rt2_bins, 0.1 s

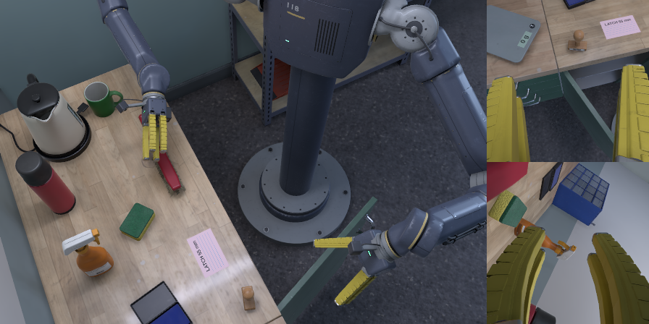R 493 -299 999, 87 46 -18, -4 42 90, 55. L 634 252 1053, 45 -60 -66, -75 -66 8, 110. Camera 992 218 2194, -42 -21 -88, -40 91 -2

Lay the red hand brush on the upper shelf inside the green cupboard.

0 123 126 123 132 130 114 130 128 128 128 128 128 128 0
